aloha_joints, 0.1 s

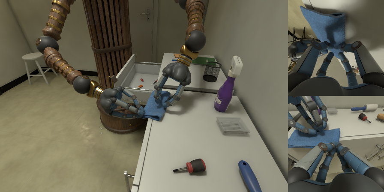R joints 77 40 -96 85 103 -25 67, 802 -273 808, 75 58 -31, 26 -70 -67, 0, tips 0 -10 181, 8 0 183, -1 10 181, -12 2 179. L joints 7 75 -101 51 113 -48 -68, 824 -163 835, 4 -56 -83, 18 82 -55, 28, tips 0 24 179, 24 0 179, 0 -24 179, -24 0 179. Torso joints 353. Camera 1188 -504 1223, -67 45 -59, 56 83 -1
[0.125, 1.302, -1.763, 0.898, 1.975, -0.836, -1.187, 0.14, 0.000, 0.024, 0.179, 0.024, 0.000, 0.179, 0.000, -0.024, 0.179, -0.024, 0.000, 0.179, 1.337, 0.707, -1.674, 1.482, 1.803, -0.429, 1.167, 0.00, 0.000, -0.010, 0.181, 0.008, 0.000, 0.183, -0.001, 0.010, 0.181, -0.012, 0.002, 0.179, 0.353]

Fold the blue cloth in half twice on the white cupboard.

[0.124, 1.301, -1.762, 0.897, 1.976, -0.836, -1.188, 0.16, 0.000, 0.026, 0.181, 0.025, 0.000, 0.180, 0.000, -0.024, 0.180, -0.024, 0.000, 0.179, 1.337, 0.714, -1.681, 1.487, 1.805, -0.422, 1.174, 0.00, 0.000, 0.026, 0.154, -0.045, 0.000, 0.139, 0.000, -0.038, 0.138, 0.033, 0.000, 0.141, 0.352]
